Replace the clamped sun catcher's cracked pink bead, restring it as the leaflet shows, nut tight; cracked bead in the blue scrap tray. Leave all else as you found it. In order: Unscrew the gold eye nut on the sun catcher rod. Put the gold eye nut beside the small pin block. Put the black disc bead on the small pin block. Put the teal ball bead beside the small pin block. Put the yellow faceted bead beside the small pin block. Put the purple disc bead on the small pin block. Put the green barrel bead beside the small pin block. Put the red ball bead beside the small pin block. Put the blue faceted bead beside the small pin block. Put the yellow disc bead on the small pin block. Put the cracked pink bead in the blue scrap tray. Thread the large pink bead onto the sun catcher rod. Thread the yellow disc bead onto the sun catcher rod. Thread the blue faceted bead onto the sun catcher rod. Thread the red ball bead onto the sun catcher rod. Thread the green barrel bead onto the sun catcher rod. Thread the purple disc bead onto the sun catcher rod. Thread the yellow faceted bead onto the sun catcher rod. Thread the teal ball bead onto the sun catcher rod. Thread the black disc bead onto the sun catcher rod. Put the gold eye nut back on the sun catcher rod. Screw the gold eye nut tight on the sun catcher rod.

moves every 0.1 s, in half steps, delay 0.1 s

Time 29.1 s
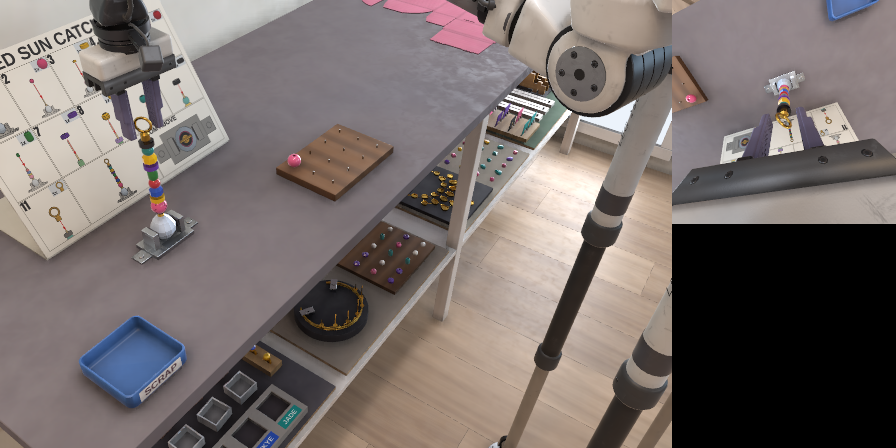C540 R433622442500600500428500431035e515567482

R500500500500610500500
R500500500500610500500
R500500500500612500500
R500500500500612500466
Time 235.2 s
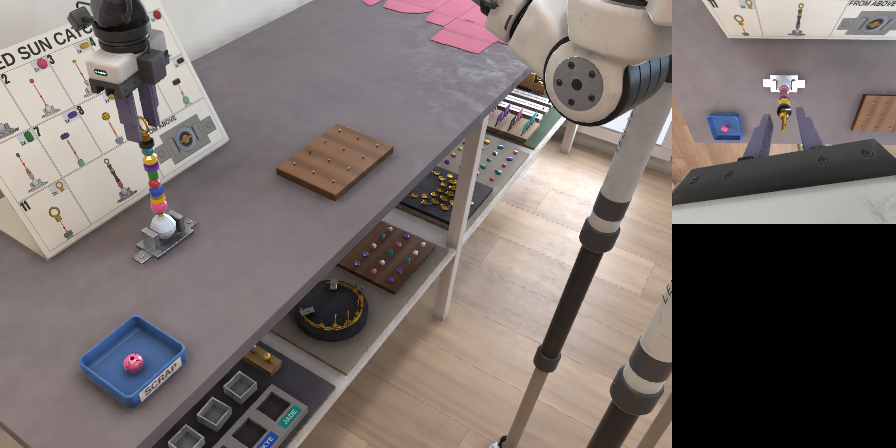C540 R433622442500600500526500597034e516558479

R500500500500390500500
R500500500500390500500
R498500499498390499500
R500500500498390499500
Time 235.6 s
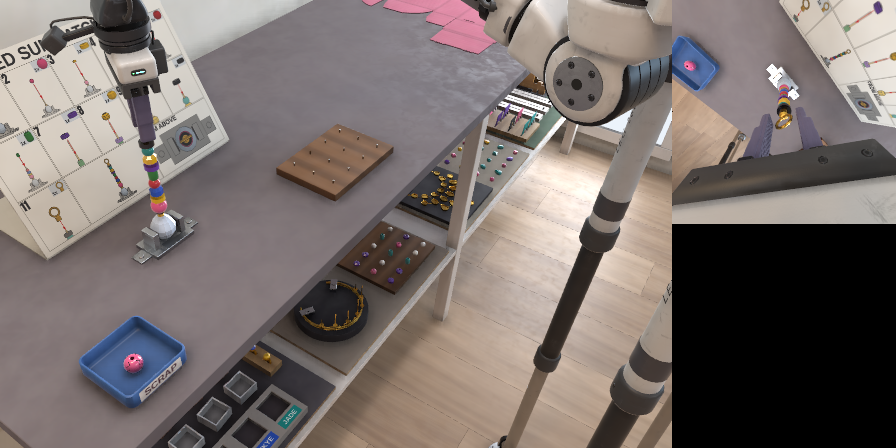C540 R433622442500600500445500584034e516562480

R500500500499388502500
R500500500499388502500
R500500500500390500467
R500502500500390500500
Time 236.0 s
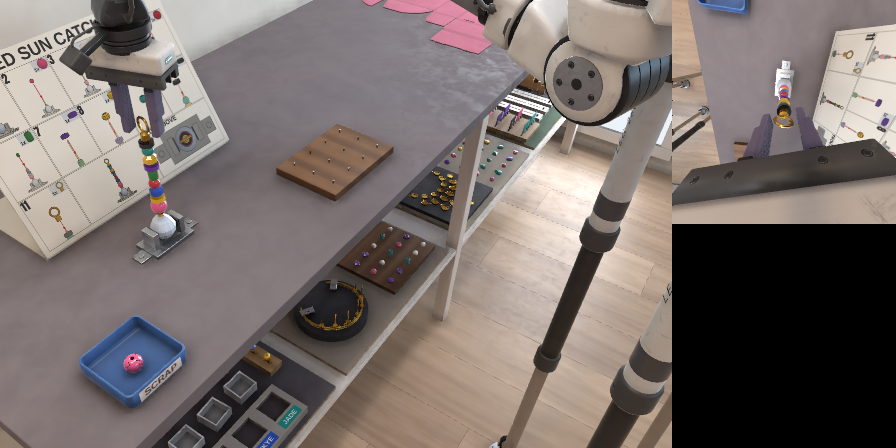C540 R433622442500600500401500515034e516565481

R500500500500392500500
R500500500500402500500
R500500500500418500500
R500502500501450498500
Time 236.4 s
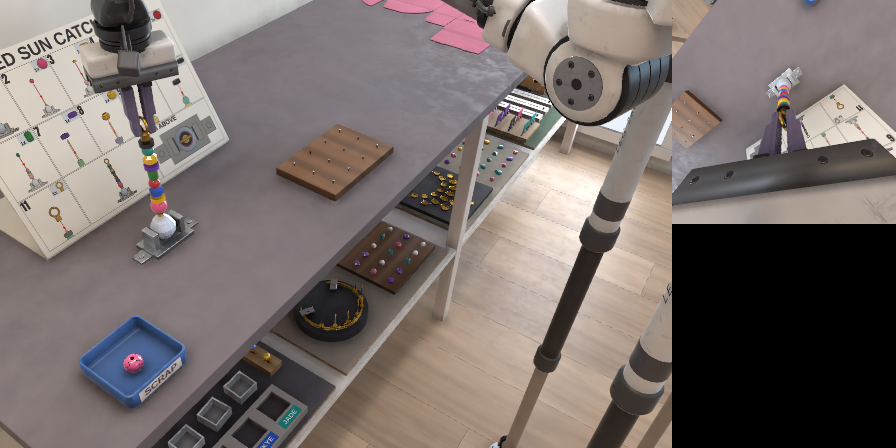C540 R433622442499600500418500442004e515568482

hold
hold
hold
R500504500500536500500
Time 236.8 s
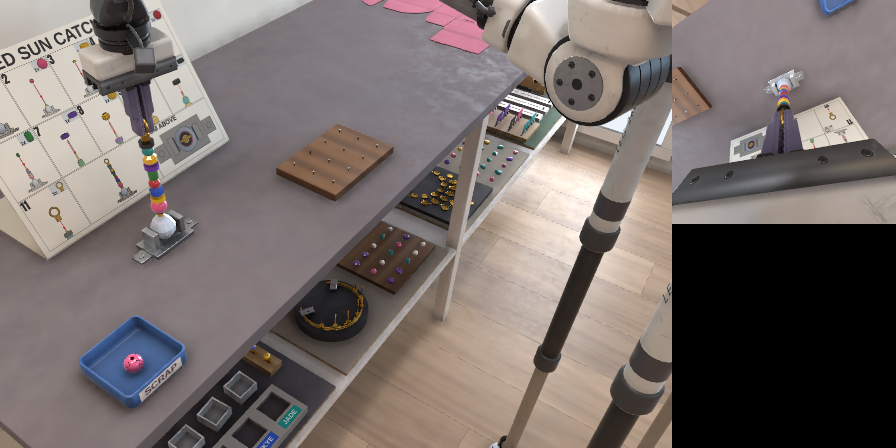C540 R433622442500600500428500431004e515568481

R500504500500572500500
R500504500500594500500
R500504500500608500500
R500504500500612500500
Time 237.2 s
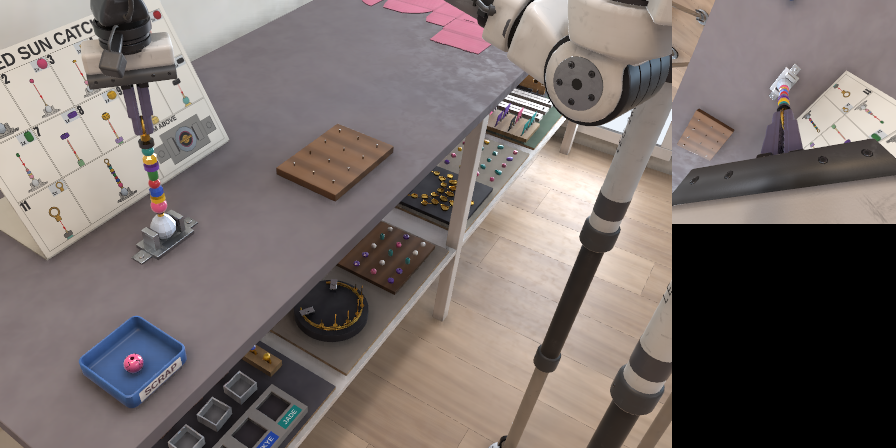C540 R433622442500600500402500478004e515567481

R500504500500612500500
R500504500500614500500
R500504500500614500500
R500504500500614500500
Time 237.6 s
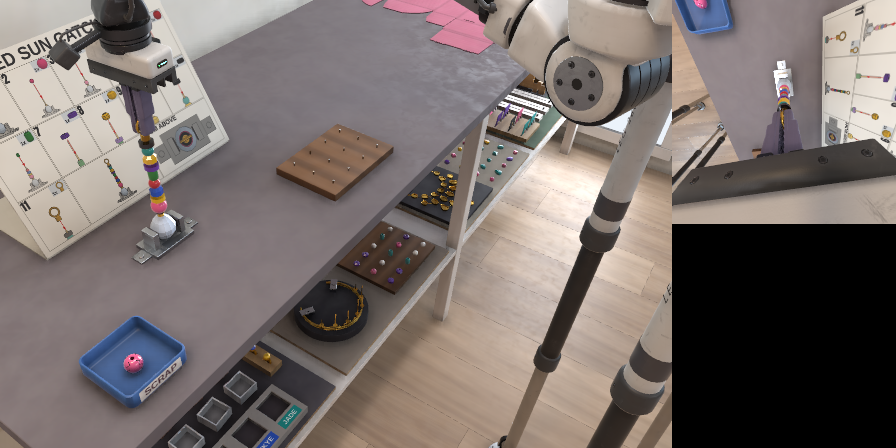C540 R434622442500600500418500558004e516564481

R498504499501614498500
R498504499501612498500
R498504499500612500500
R499504502501614498500
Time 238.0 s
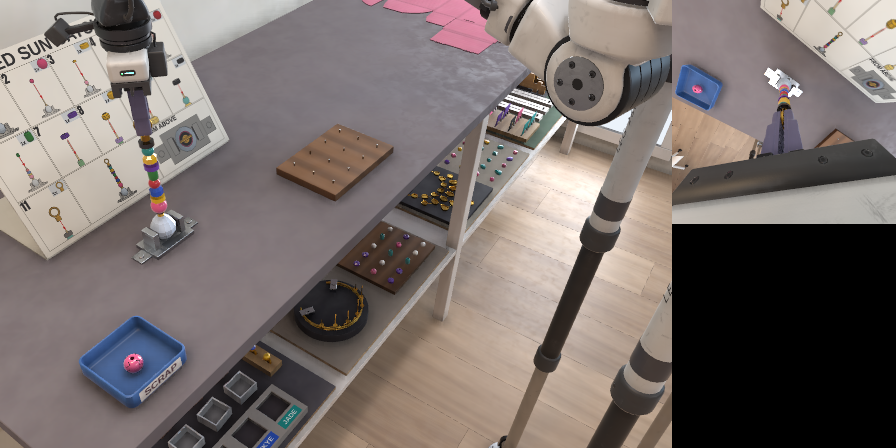C540 R434622442500600500488500599004e516561480

R499504502501612498530
R499504502501602498500
R499504502501580498500
R499504502501516498500
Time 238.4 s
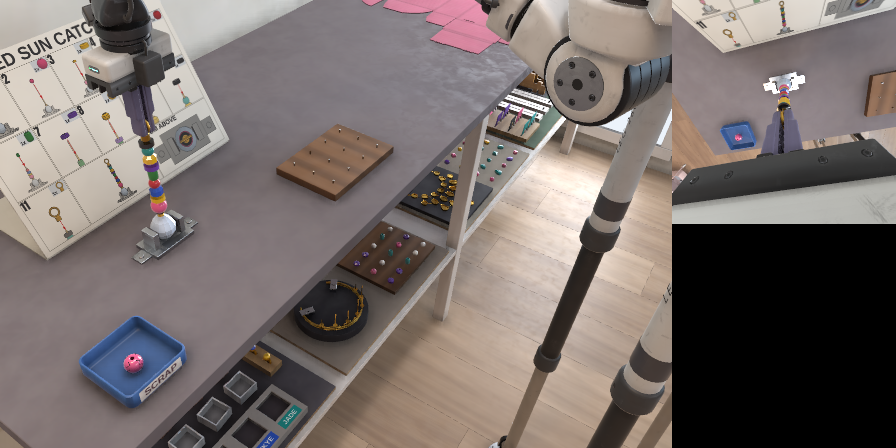C540 R434622442500600500561500579009e516557479

R498502499500450500500
R500498500500412500500
R502500501500396500500
R500500500500390500500
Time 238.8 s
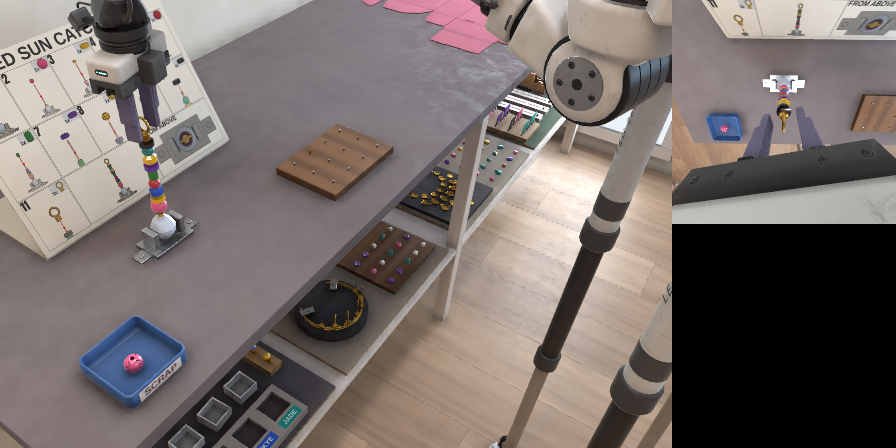C540 R433622442500600500525500597034e516558479

R498500499500390500500
R500500500498390499500
R500500500498390499500
R500500500500390500500
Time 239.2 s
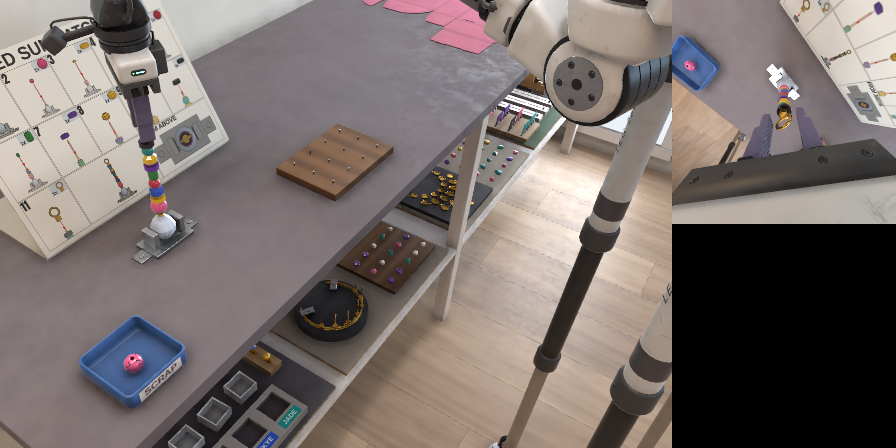C540 R433622442500600500445500584034e516562480

R501500498500390500500
R500500500500390500500
R500500500500390500467
R500500500498388499500
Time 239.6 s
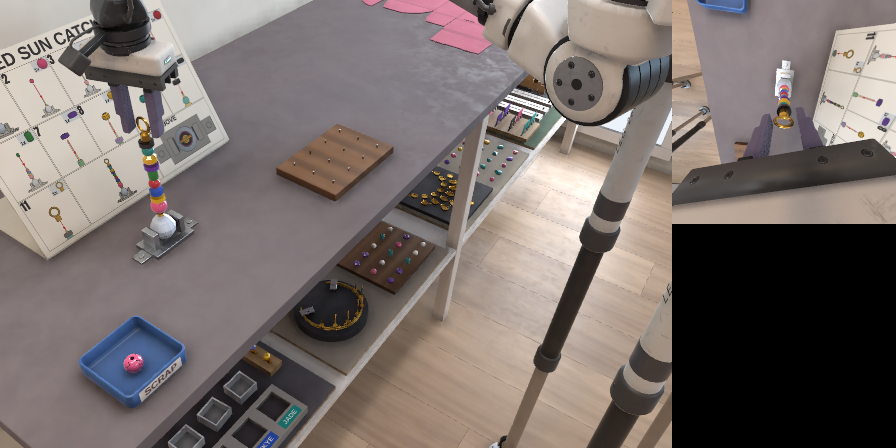C540 R433622442500600500401500516034e515565481

R500500500498390499500
R500502500500402500500
R500502500500424500500
R500500500500486500500
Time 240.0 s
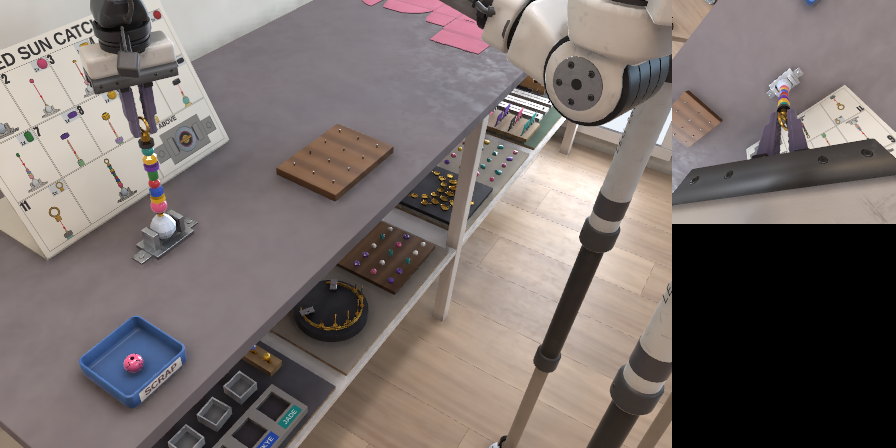C540 R433622442500600500418500443006e515568481

R500504500500550500500
R500504500500590500500
R500504500501608498500
R500504500501612498500
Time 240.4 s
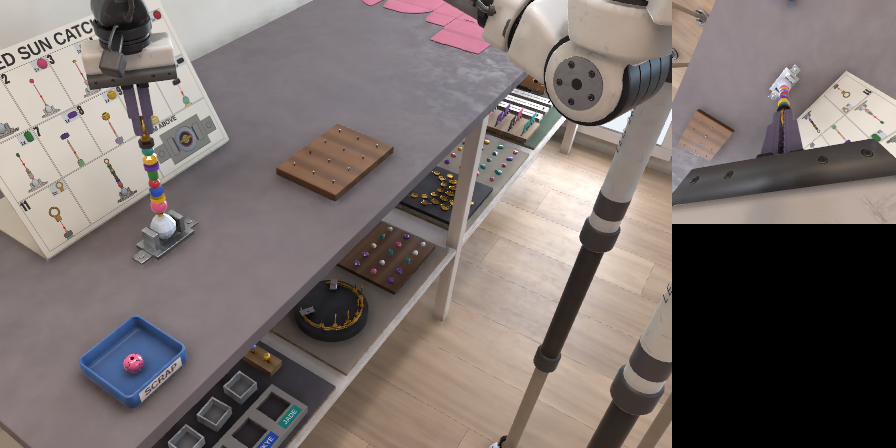C540 R433622442500600500402500478004e515567481

R500504500500612500500
R500504500500614500500
R500504500501614498500
R500504500501614498500
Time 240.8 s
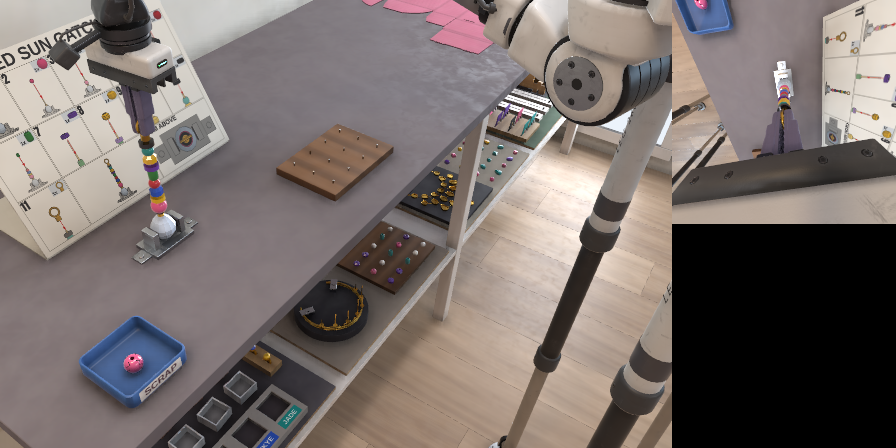C540 R433622442500600500418500558004e516564481

R500504500501614498500
R500504500501612498500
R500504500501612498500
R499504502501614498500
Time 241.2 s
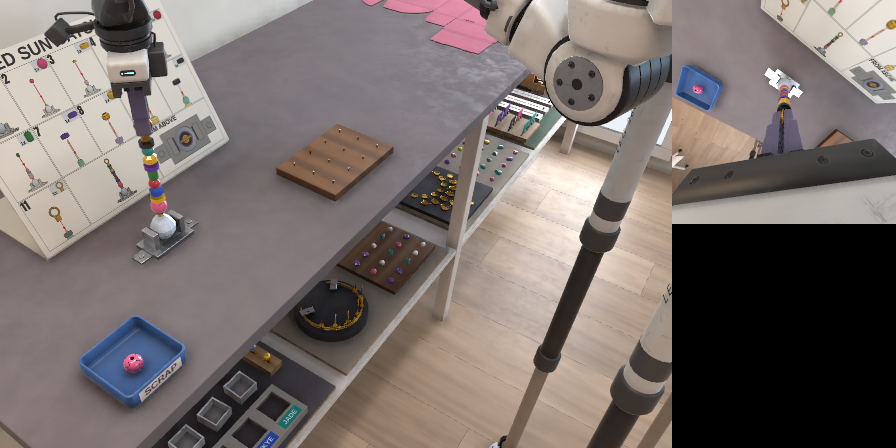C540 R434622442499600500488500599004e516561480

R499504502501612498530
R499504502501602498500
R499504502501580498500
R499504502501516498500
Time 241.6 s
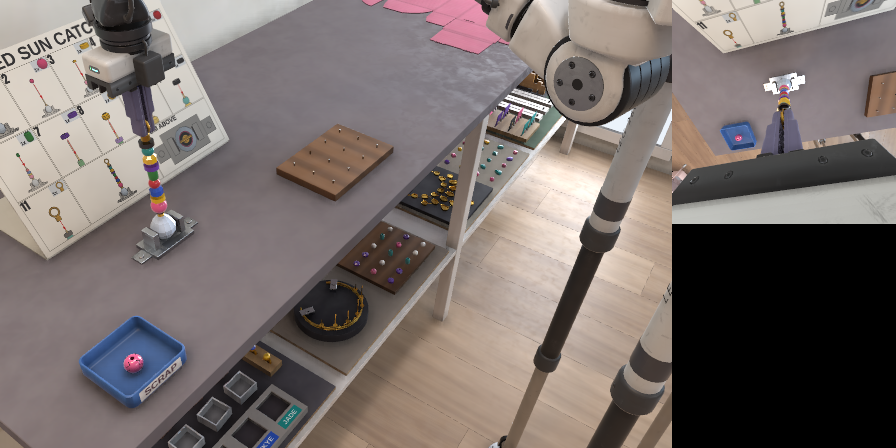C540 R433622442499600500561500579004e516557479

R500502500501452498500
R499500497498412499500
R500500500498396499500
R499500502500390500500
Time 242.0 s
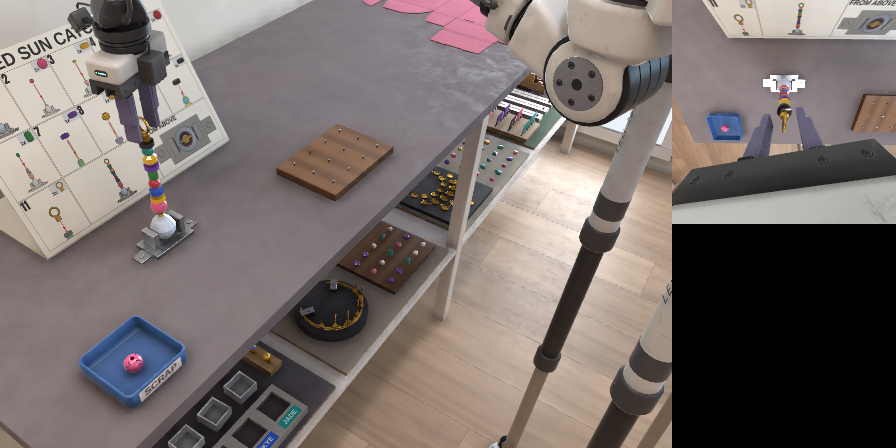C540 R433622442500600500525500597034e516558479

R500500500500390500500
R500500500500390500500
R500500500500390500500
R500500500498390499500
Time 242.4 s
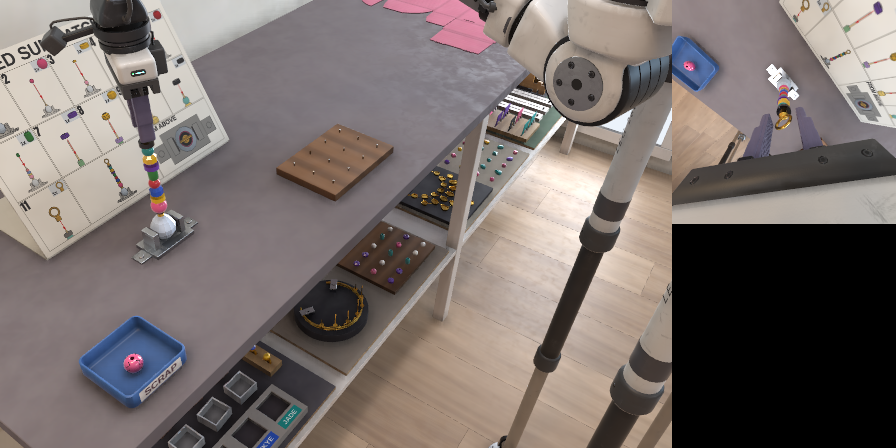C540 R433622442500600500445500584034e515562480

R500500500498390499500
R500502500499388502500
R501500498500388500466
R500500500500390500500
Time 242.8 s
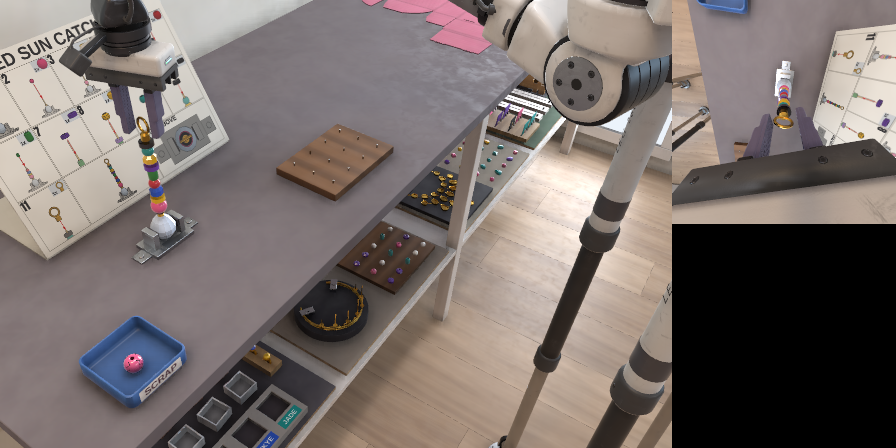C540 R433622442500600500401500515034e515566481

R500500500498392499500
R500500500498402499500
R500500500500418500500
R500500500500450500500
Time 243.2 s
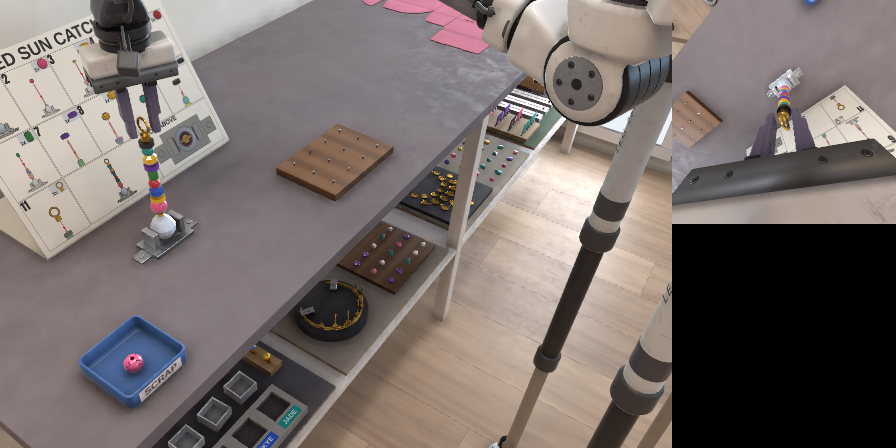C540 R433622442500600500418500442015e515568482

hold
hold
hold
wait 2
R500504500500536500500
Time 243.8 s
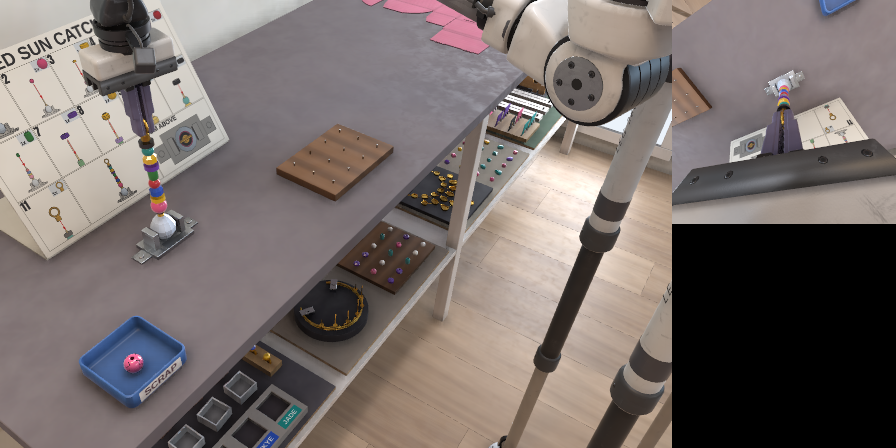C540 R433622442500600500428500431004e515569482

R500504500500572500500
R500504500500594500500
R500504500503606499500
R500504500501612498500
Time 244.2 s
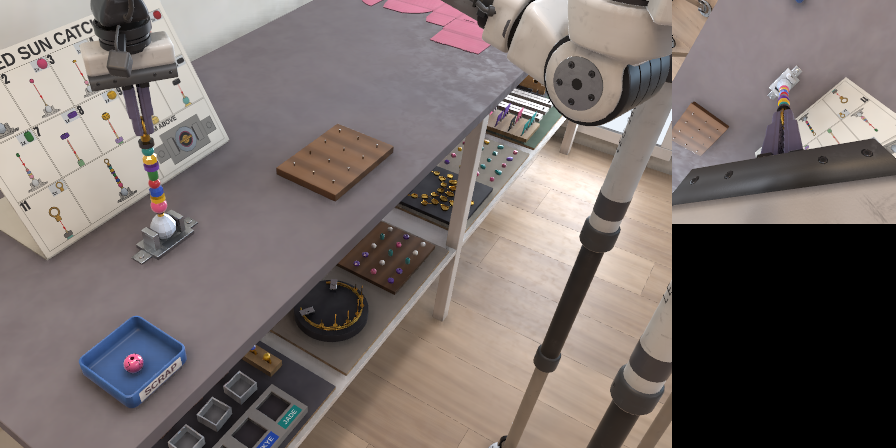C540 R433622442500600500405500468004e515567482

R500504500502614501500
R500504500503614499500
R500504500501612498500
R500504500501612498500
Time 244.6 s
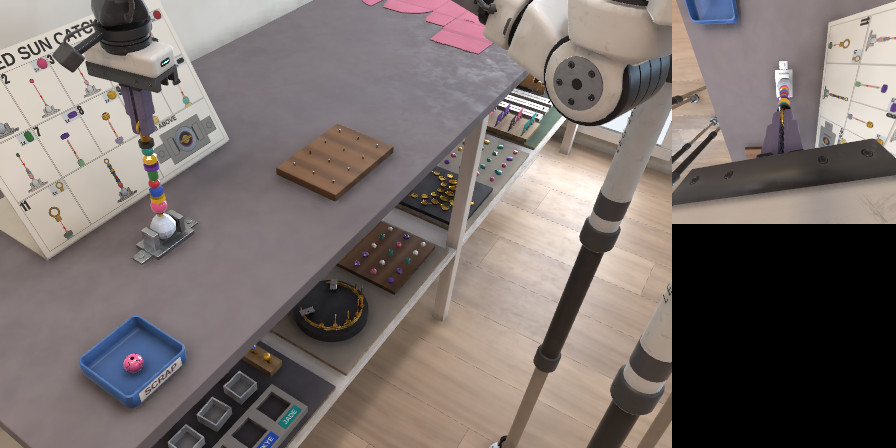C540 R434622442500600500413500549004e516565481

R500504500503614499500
R500504500501614498500
R500504500501612498500
R499504502501612498500
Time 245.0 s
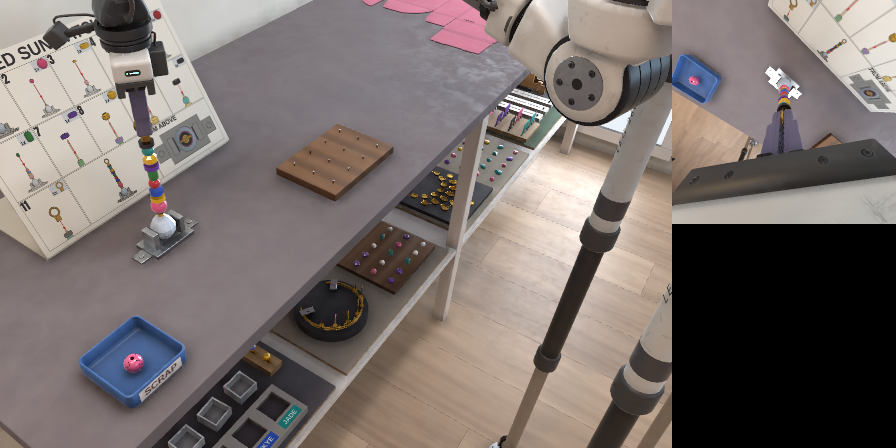C540 R434622442499600500478500598004e516561480

R499504502501612498530
R499504502501602498500
R499504502501580498500
R499504502501516498500
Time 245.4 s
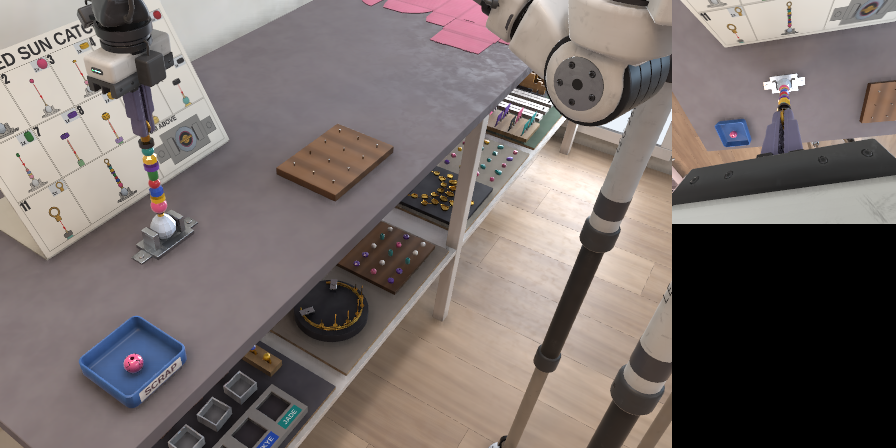C540 R434622442499600500555500584004e516557479

R499502502501452498500
R498500499498412499500
R500500500498396499500
R500500500500390500500
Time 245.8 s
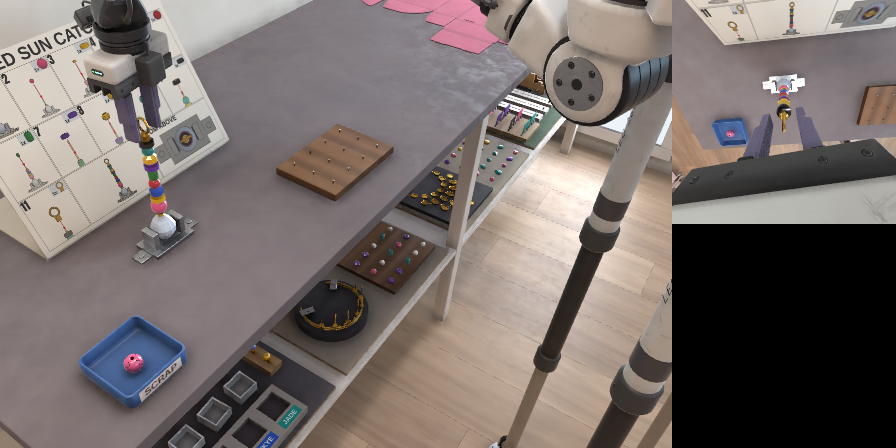C540 R433622442500600500535500594034e516559479

R500500500500390500500
R501500498500390500500
R500500500500390500500
R500500500498390499500
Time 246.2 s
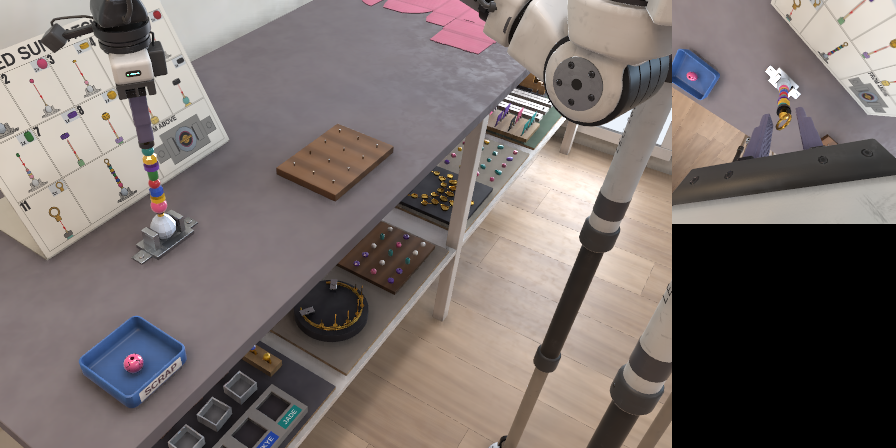C540 R433622442500600500455500589034e515562480

R500500500498390499500
R500502500500388500500
R500500500500388500466
R500500500500390500500
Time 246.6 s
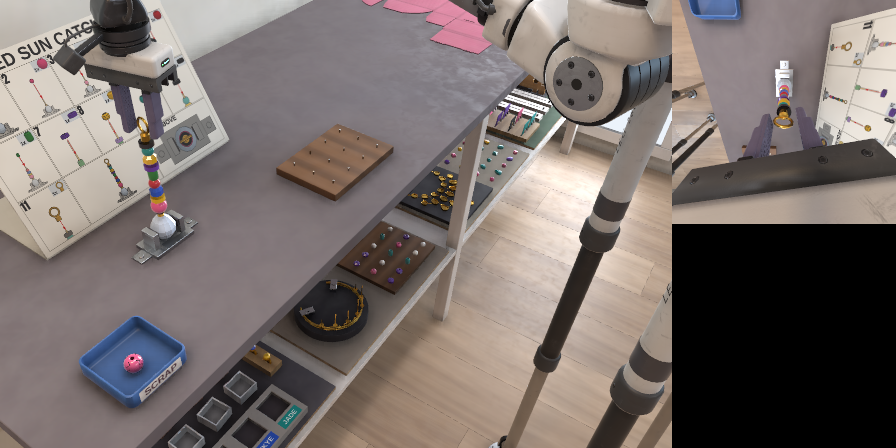C540 R433623442500600500403500525034e515566481

R500500500498392499500
R501500498498402499500
R500500500500424500500
R500500500500486500500
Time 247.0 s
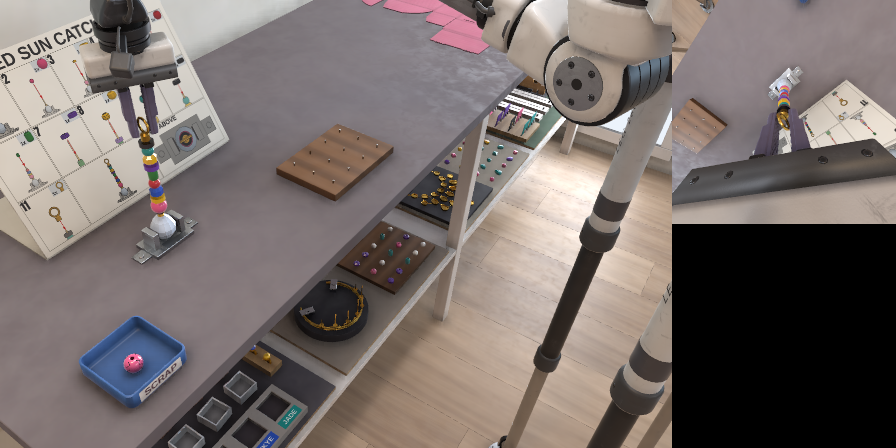C540 R433622442500600500414500449009e515568481

R500504500500550500500
R500504500500590500500
R500504500500606500500
R500504500501612498500
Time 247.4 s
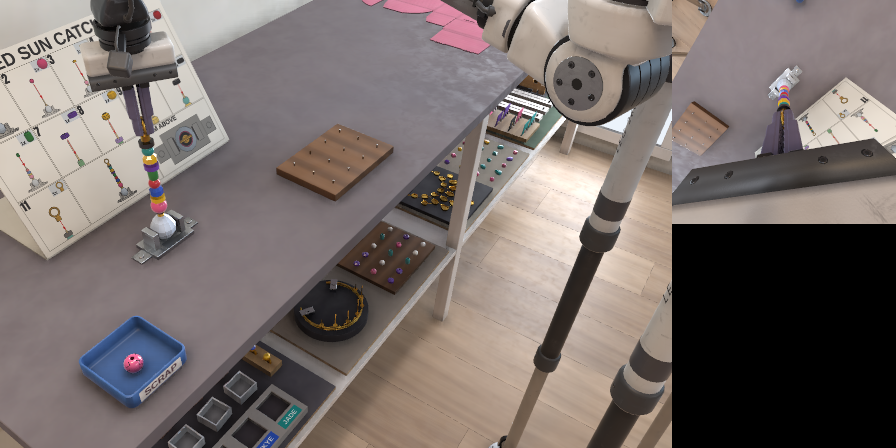C540 R433622442500600500405500468004e515567481

R500504500501614498500
R500504500503614499500
R500504500503614499500
R500504500501614498500
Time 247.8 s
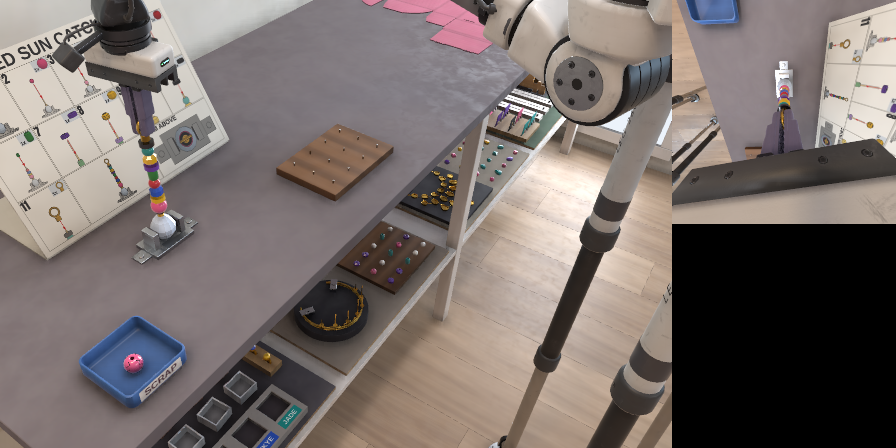C540 R433622442500600500413500549004e515565481

R500504500501612498500
R500504500501612498500
R500504500501614498500
R500504500501614498500
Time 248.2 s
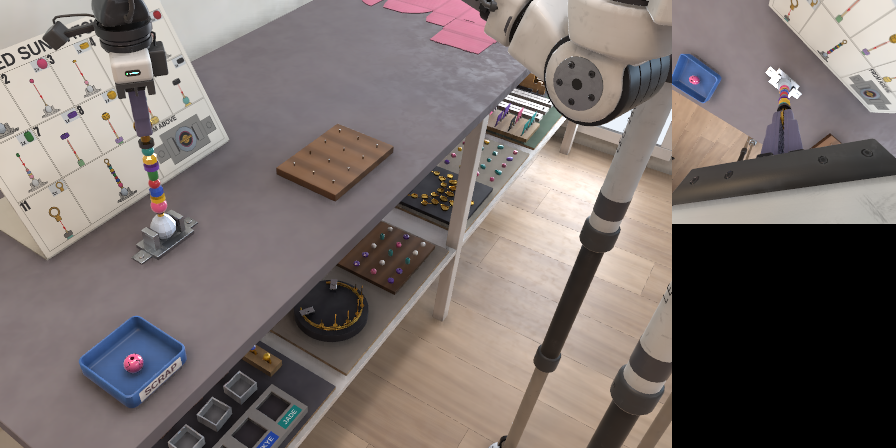C540 R433622442499600500478500597004e516561480

R499504502501612498530
R499504502501602498500
R499504502501580498500
R498502499501516498500
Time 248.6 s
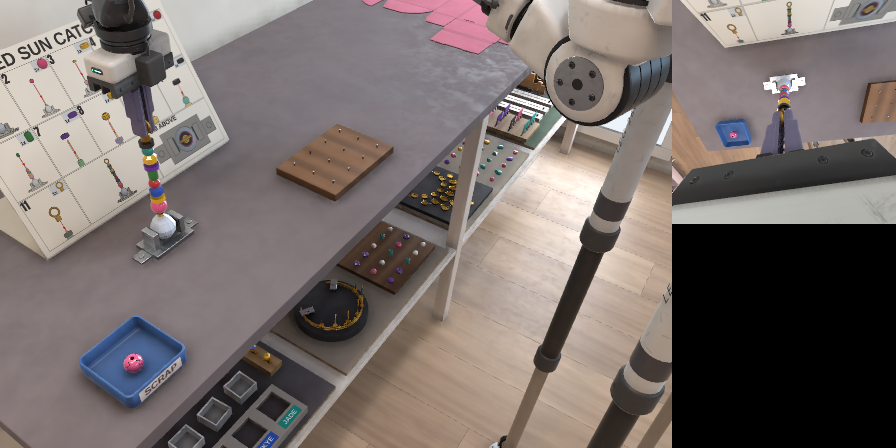C540 R434622442500600500555500583010e516557479

R500500500500450500500
R500500500500412500500
R500500500500396500500
R501500498498390499500
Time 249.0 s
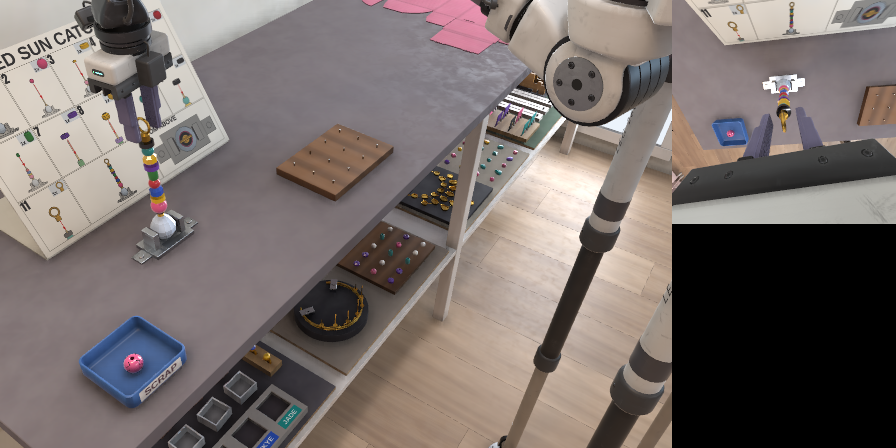C540 R433623442500600500535500593034e516559479

R500500500498388499500
R500500500500390500500
R500500500500390500500
R500500500500390500500
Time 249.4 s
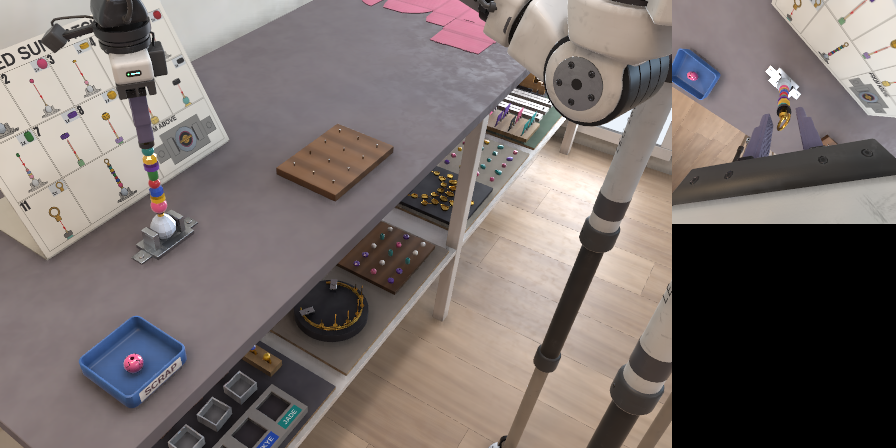C540 R433623442500600500455500589034e515562480

R500500500500390500500
R500502500500388500500
R500500500498388499466
R500500500498390499500
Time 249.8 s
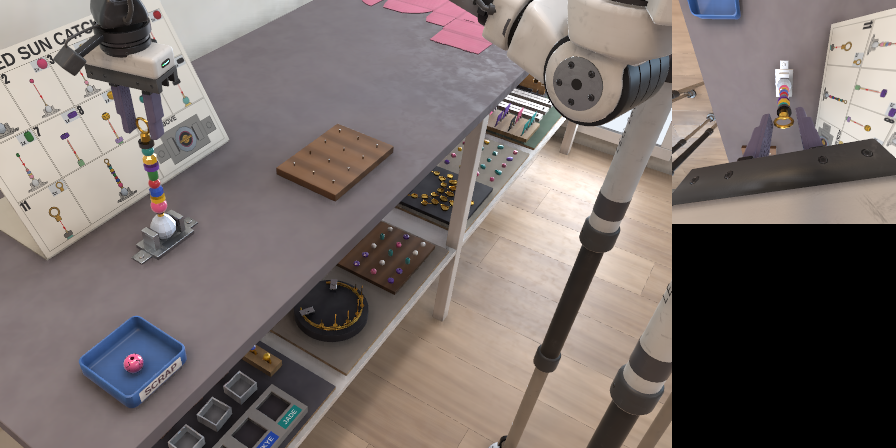C540 R433623442500600500403500525034e515566481

R500500500500392500500
R500500500500402500500
R500500500500418500500
R500500500500452500500
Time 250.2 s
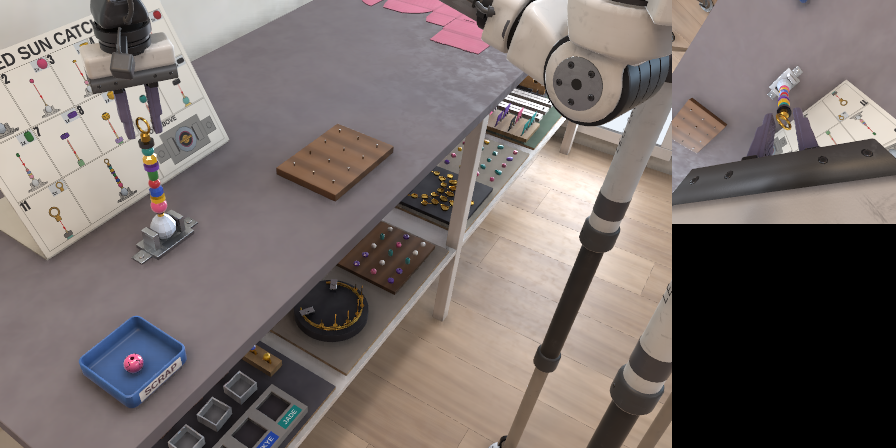C540 R433623442500600500414500448019e515568481

R500502500500482500500
hold
hold
hold
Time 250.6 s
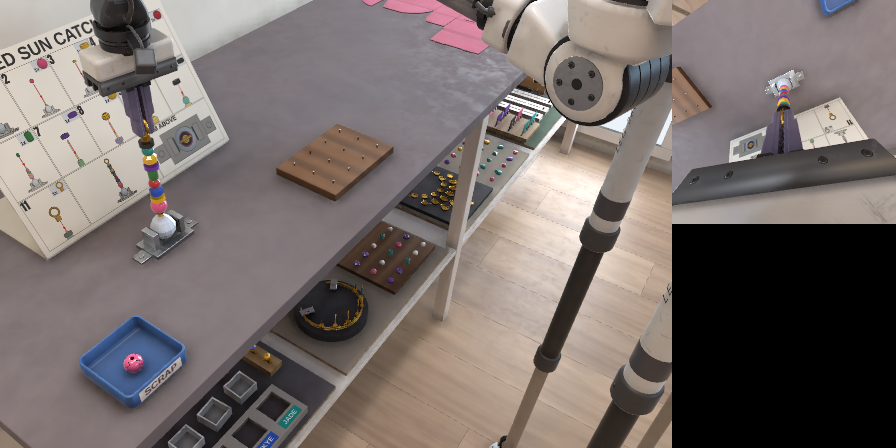C540 R433622442500600500428500430004e515569482

hold
R500504500500536500500
R500504500500574500500
R500504500500596500500
R500504500500606500500
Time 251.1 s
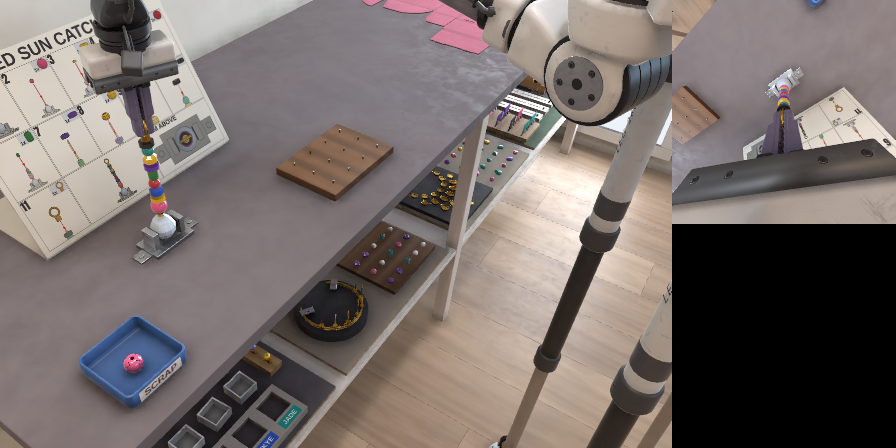C540 R433622442500600500412500452004e515568481

R500504500500612500500
R500504500501614498500
R500504500501612498500
R500504500500612500500
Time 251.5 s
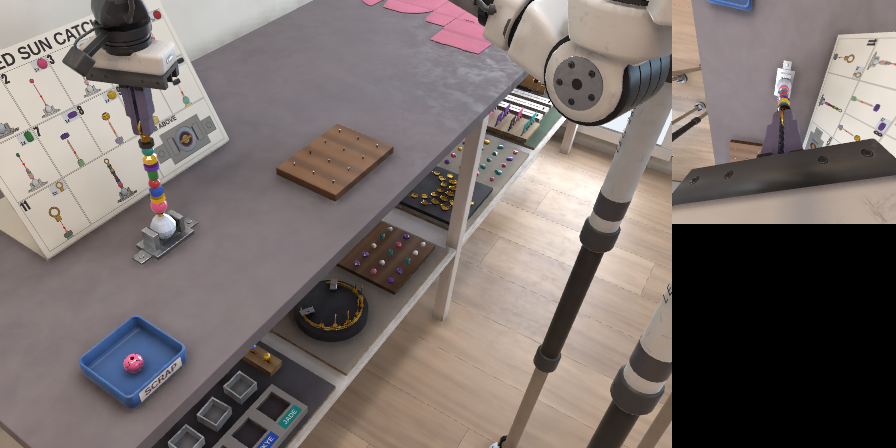C540 R434622442500600500405500530004e515565481

R498504499500614500500
R498504499501614498500
R498504499501612498500
R498504499501612498500
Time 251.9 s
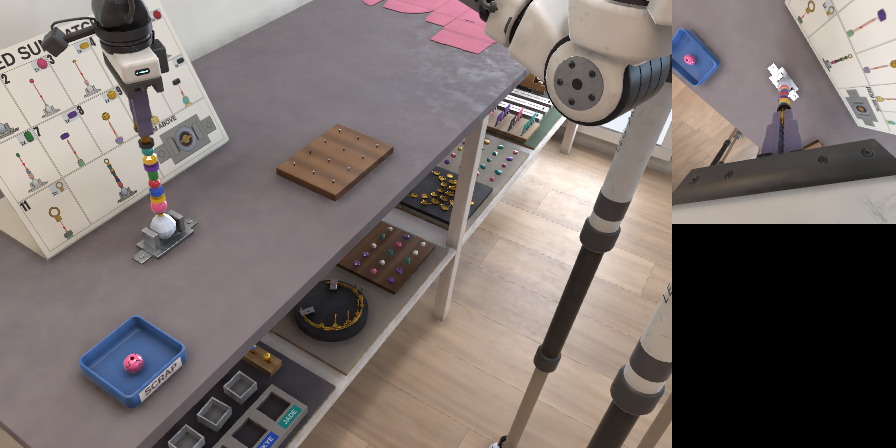C540 R434622442500600500458500591004e516562481

R497504501501614498500
R497504501501612498531
R497504501501602498500
R499504502501580498500
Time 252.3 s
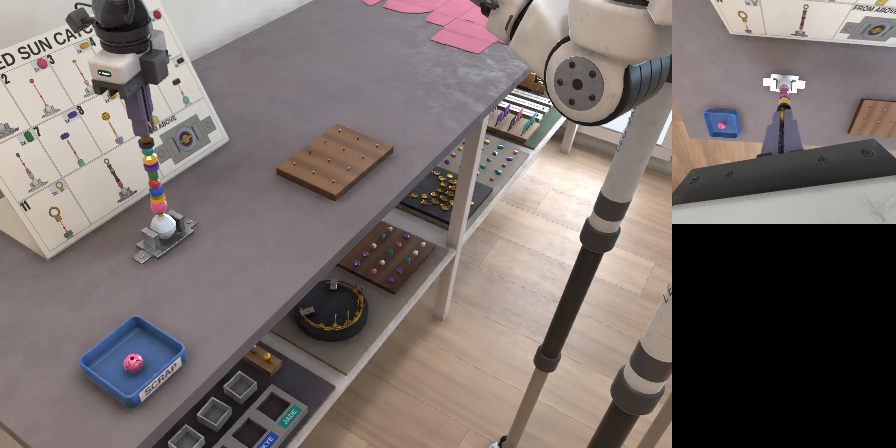C540 R434622442500600500539500592004e516559480

R499502502501516498500
R500500500500450500500
R501500498500412500500
R500500500500396500500
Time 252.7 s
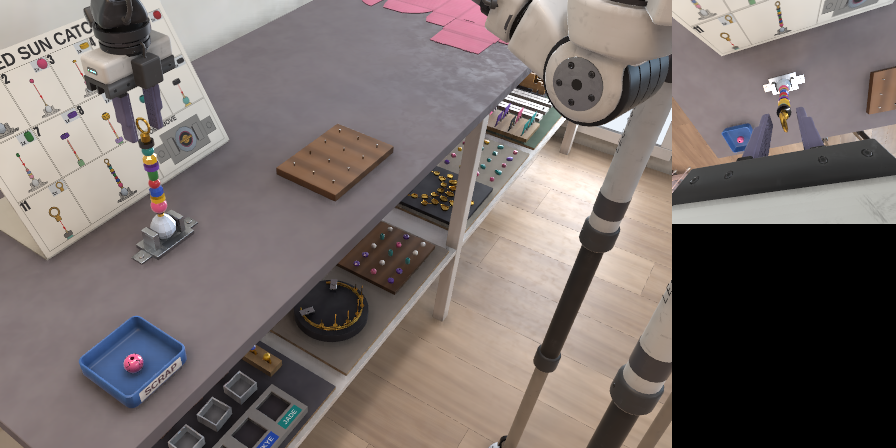C540 R433623442500600500552500586035e516558479

R500500500498390499500
R499500502500390500500
R500500500500390500500
R501500498500390500500
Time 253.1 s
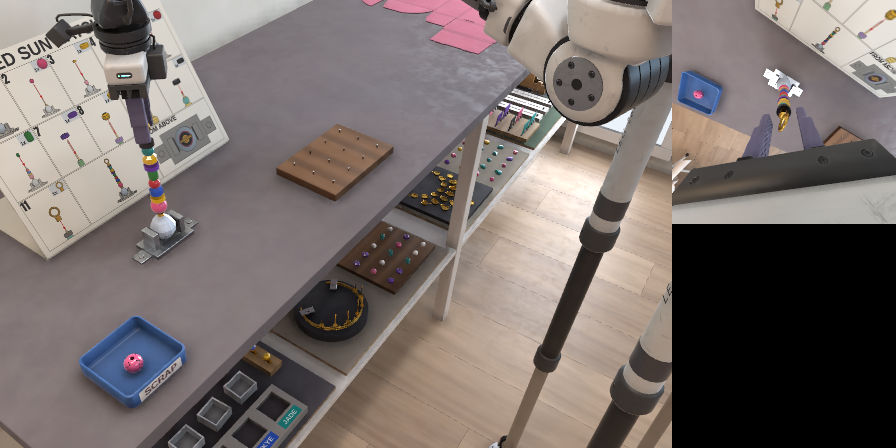C540 R433623442500600500474500597035e516562480

R500500500498390499500
R500500500498390499500
R500502500500388500500
R500500500500388500466
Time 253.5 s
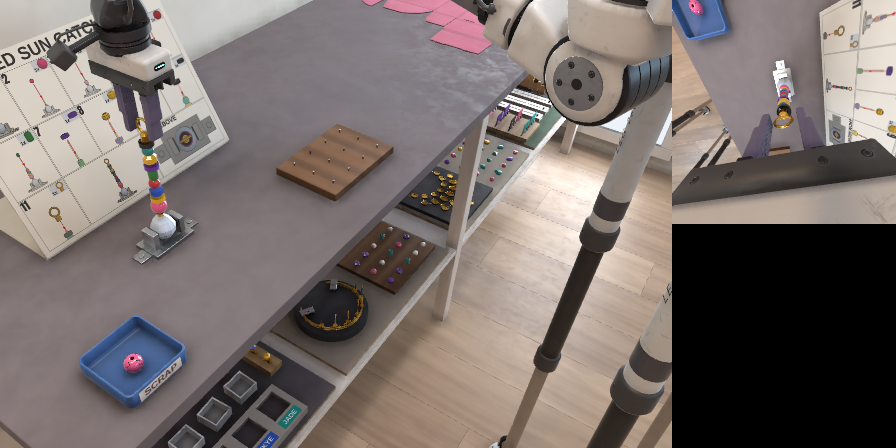C540 R433623442500600500411500546035e515565481

R500500500500390500500
R500500500498392499500
R500500500498402499500
R500500500500424500500
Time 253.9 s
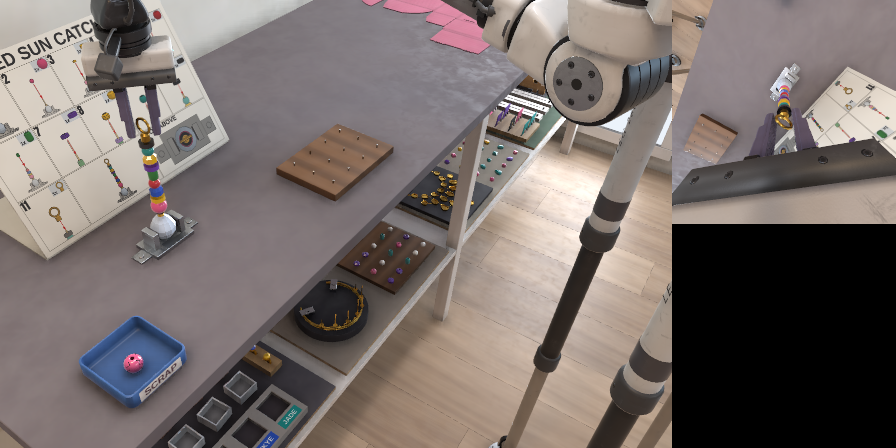C540 R433623442500600500407500464017e515568481

R500504500500486500500
R500504500500550500500
R500504500500590500500
R500504500501606498500
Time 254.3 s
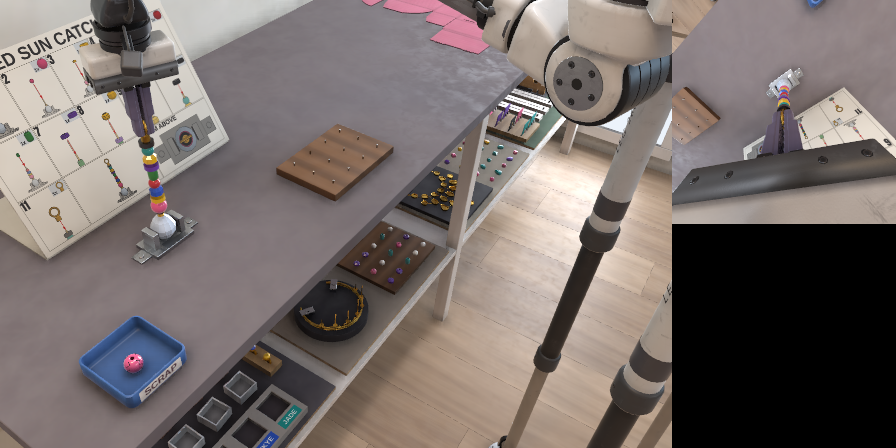C540 R433622442500600500413500451004e515568482

R500504500501612498500
R500504500500614500500
R500504500503614499500
R500504500501614498500
